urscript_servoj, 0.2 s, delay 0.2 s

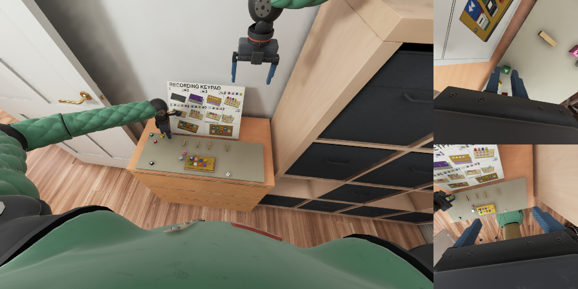R joints 127 30 -126 120 113 -63 74, 637 -61 460, 0 0 -100, 0 -100 0, 110. L joints 50 58 -78 106 63 -74 -23, 667 343 49, 0 0 -100, -95 -31 0, 24. Torso joints 838. Camera 134 10 804, 54 5 -84, 10 -100 0
servoj([2.2224, 0.5292, -2.1908, 2.0905, 1.9644, -1.1077, 1.2925]) # right
rq_move(0) # right
servoj([0.8795, 1.0109, -1.3635, 1.8464, 1.1023, -1.2956, -0.3960]) # left
rq_move(200) # left
set_torso([0.838])

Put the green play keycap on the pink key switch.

servoj([2.2232, 0.5295, -2.1902, 2.0903, 1.9654, -1.1086, 1.2919]) # right
servoj([0.8828, 1.0061, -1.3986, 1.8252, 1.0973, -1.2605, -0.4896]) # left
